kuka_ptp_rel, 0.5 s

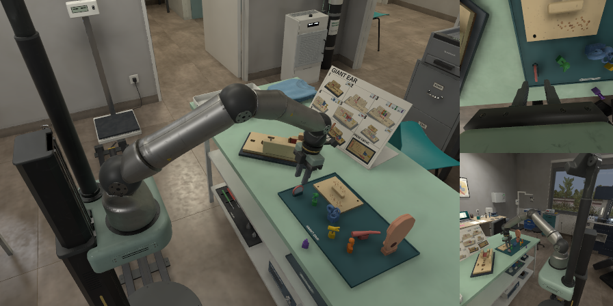R joints 18 54 23 76 -21 64 10, 630 -50 94, -17 0 -99, -1 -100 0, 32. Torso joints 571. Base. Camera 48 -744 920, 31 71 -63, 91 -42 -2

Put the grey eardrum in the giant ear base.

PTP_REL {A1 -0.78, A2 3.55, A3 -1.34, A4 0.64, A5 -0.94, A6 -4.25, A7 0.17}
